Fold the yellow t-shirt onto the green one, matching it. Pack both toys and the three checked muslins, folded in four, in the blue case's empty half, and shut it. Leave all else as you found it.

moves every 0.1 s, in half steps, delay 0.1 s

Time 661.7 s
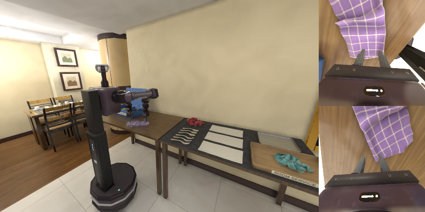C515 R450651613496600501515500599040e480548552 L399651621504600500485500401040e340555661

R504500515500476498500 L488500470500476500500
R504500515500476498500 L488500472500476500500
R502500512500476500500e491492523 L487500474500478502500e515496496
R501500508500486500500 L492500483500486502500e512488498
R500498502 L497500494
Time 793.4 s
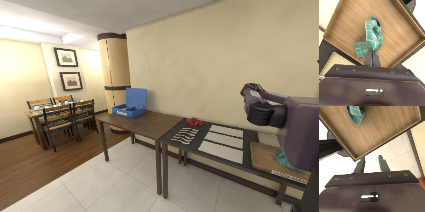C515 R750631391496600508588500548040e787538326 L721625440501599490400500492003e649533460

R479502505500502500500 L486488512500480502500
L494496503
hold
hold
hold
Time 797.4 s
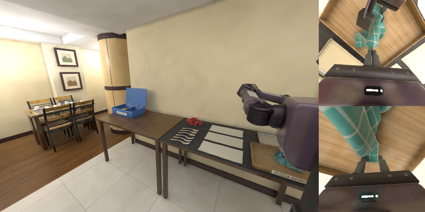C515 R722656417501600505599500485038e774552374 L720625454502599488401500489003e648534460

R498512488500500500497
R498514488
R498514488
R498514488
R497512492
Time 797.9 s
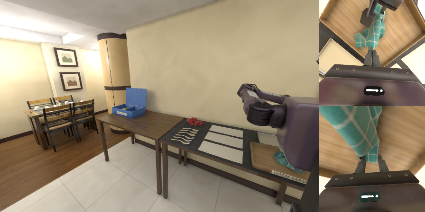C515 R722660414501600505599500485035e774554374 L720625454502599488401500489003e648534460

R497508494
R499506496
R499506496
hold
hold
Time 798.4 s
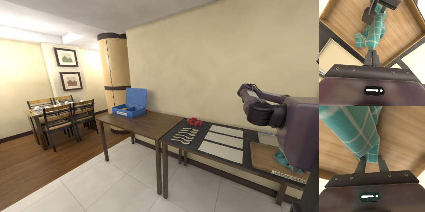C515 R722662413501600505599500485035e774556374 L720625454502599488401500489003e648534460

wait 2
R498494498
R498488498e500488502
R492490501
R486496502
R490502501
R496506499
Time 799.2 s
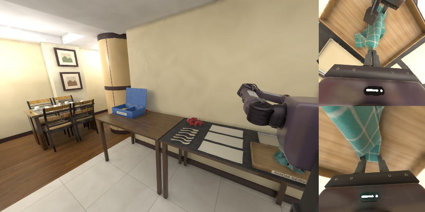C515 R720660413501600505599500485035e773555375 L720625454502599488401500489003e648534460

R498506498
R500506498
hold
R498500498
hold
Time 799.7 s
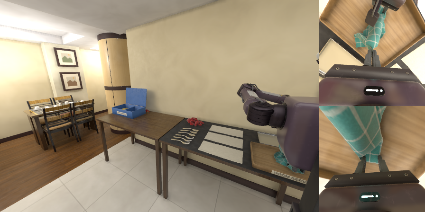C515 R720662413501600505599500485035e773555375 L720625454502599488401500489003e648534460

hold
R498500498500500500496
hold
hold
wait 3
R500500498502500500496
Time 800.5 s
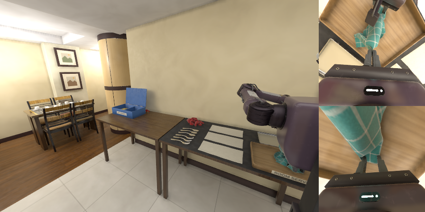C515 R720662413501600505599500485031e773555375 L720625454502599488401500489003e648534460

hold
hold
hold
R498500500500500500496
hold
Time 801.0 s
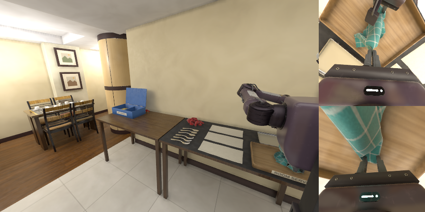C515 R720662413501600505599500485023e774555375 L720625454502599488401500489003e648534460

hold
hold
R498500498500500498497
R498500498500500498497
R498500498500500500500
hold
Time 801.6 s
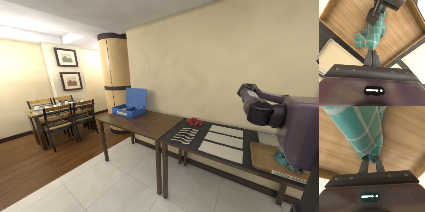C515 R720662413501600505599500485020e773555375 L720625454502599488401500489003e648534460

R500500498500500500495
hold
hold
hold
R498500500500500500497
hold
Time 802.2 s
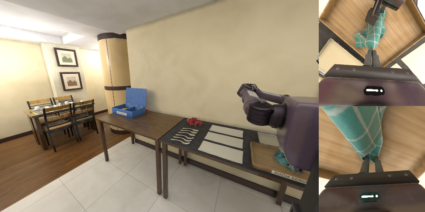C515 R720662413501600505599500485012e773555375 L720625454502599488401500489003e648534460

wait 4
R498500498500500500494
R498500498500500500494
R498500498500500500494
hold
hold
R500500500500500500495
hold
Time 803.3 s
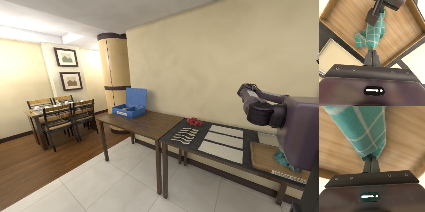C515 R720662413501600505599500485002e773555375 L720625454502599488401500489003e648534460

hold
hold
hold
R498486498
R498470498
R498462498
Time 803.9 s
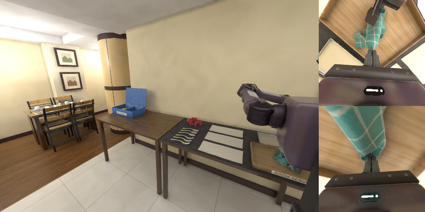C515 R720658413501600505599500485002e774554375 L720625454502599488401500489003e648534460

R500460498500498500500 L496498497
R503452496502490500500e508468489 L490490499500498500500
R507444493504482499500e513458480 L486480500500494500500
R507442491504478499500e513460476 L484476500500492500500e486484500
R507440491504478501500e514462472 L484476498500492500500e488476496
